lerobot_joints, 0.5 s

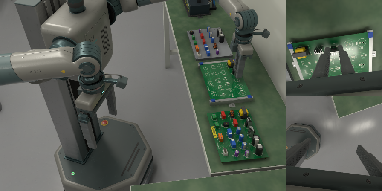R joints 7 123 10 117 127 -90 27, 386 -463 266, 0 0 -100, 0 -100 0, 128. L joints 100 27 -98 80 -81 88 -101, 697 153 64, 0 0 -100, 45 -90 0, 23. Torso joints 600. Base. Camera 805 -1031 1039, -32 65 -69, 93 37 -7
{"right_j1.pos": 7.2, "right_j2.pos": 123.2, "right_j3.pos": 10.3, "right_j4.pos": 116.6, "right_j5.pos": 127.5, "right_j6.pos": -89.9, "right_j7.pos": 27.5, "right_grip.pos": 100, "left_j1.pos": 99.9, "left_j2.pos": 26.6, "left_j3.pos": -97.7, "left_j4.pos": 79.8, "left_j5.pos": -80.7, "left_j6.pos": 88.0, "left_j7.pos": -101.1, "left_grip.pos": 18, "t1.pos": 600.0, "forward.pos": 0.0, "left.pos": 0.0, "turn_left.pos": 0.0}

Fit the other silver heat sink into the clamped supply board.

{"right_j1.pos": 7.2, "right_j2.pos": 123.2, "right_j3.pos": 10.3, "right_j4.pos": 116.6, "right_j5.pos": 127.5, "right_j6.pos": -89.9, "right_j7.pos": 27.5, "right_grip.pos": 100, "left_j1.pos": 99.5, "left_j2.pos": 26.7, "left_j3.pos": -97.8, "left_j4.pos": 80.0, "left_j5.pos": -81.0, "left_j6.pos": 87.6, "left_j7.pos": -101.0, "left_grip.pos": 0, "t1.pos": 600.0, "forward.pos": -0.1, "left.pos": 0.0, "turn_left.pos": 0.0}
